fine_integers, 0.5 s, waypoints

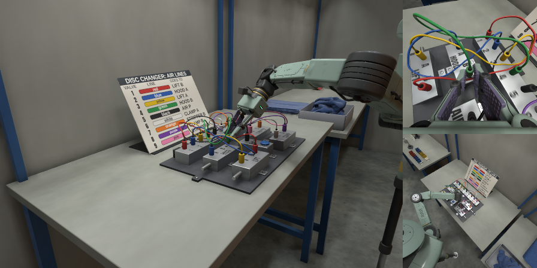R 751 61 92, 52 48 -71, 68 -73 2, 15. Base. Camera 675 902 362, 20 -93 -31, -98 -21 -2
75136,6089,9197,-24849,-9945,-10432,1455,0,0,0

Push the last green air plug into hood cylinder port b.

75794,6841,9397,-24832,-9940,-10469,0,62,63,-4
